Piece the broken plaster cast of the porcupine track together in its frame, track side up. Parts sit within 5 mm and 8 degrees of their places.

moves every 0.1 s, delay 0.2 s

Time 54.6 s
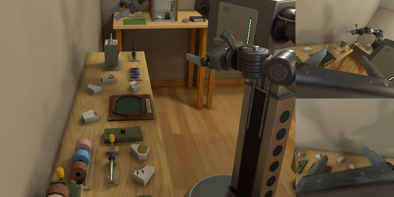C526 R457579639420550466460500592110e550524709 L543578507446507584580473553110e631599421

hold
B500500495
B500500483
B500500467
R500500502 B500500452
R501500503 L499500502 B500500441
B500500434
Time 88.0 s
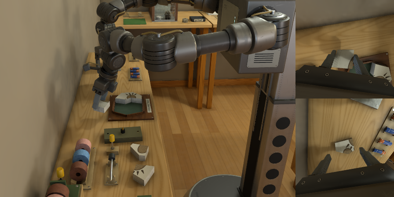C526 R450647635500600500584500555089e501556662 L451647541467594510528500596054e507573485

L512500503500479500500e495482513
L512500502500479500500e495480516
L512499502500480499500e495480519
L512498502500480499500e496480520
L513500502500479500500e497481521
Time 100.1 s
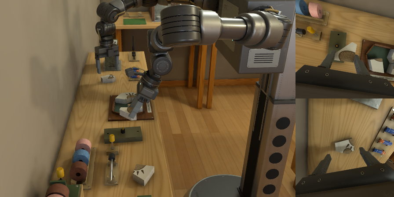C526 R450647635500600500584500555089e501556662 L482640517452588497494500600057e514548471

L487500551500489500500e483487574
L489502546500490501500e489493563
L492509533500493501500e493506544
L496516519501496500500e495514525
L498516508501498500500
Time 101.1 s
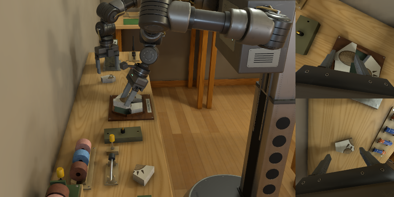C526 R450647635500600500584500555089e501556662 L475647546453587487473500596057e505550507

L500500499
hold
hold
hold
L500501499
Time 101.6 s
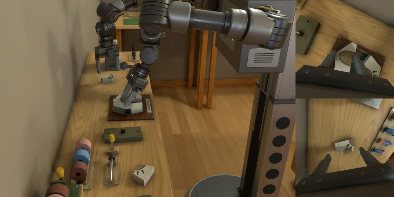C526 R450647635500600500584500555089e501556662 L475647546453588487473500596057e505550507

L500502499
L500504499
L500505499
L500505500
L500504500
L501505500
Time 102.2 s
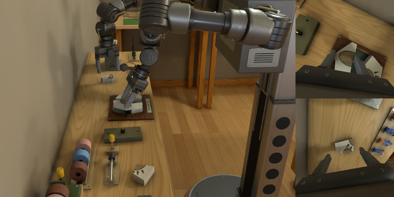C526 R450647635500600500584500555089e501556662 L475649546453588487473500596057e505552507

L501505500
L501505500
L500505501
L501505501
L501505501
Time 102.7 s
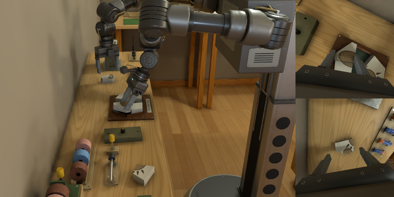C526 R450647635500600500584500555089e501556662 L475651546453588487473500596057e504554507

L501505500
L501505500
L501505499
L500504499500499500500
L500502499
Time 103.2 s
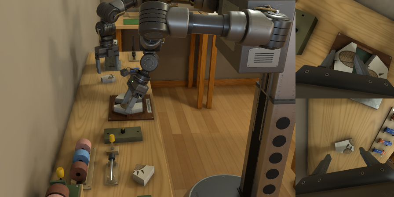C526 R450647635500600500584500555089e501556662 L476654546453587487473500596057e504556507

L500501499500500500510
L500501499500500500509
hold
hold
hold
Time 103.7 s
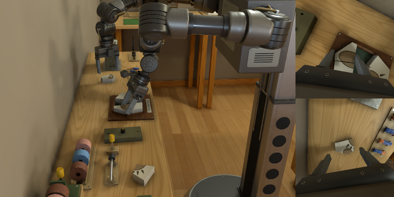C526 R450647635500600500584500555089e501556662 L476655546453588487473500596066e504557507

hold
L501488499500500500504
L501477497500499500500
L503472484500495500500
L506477468500491500500
L508486454500488500500e507476475
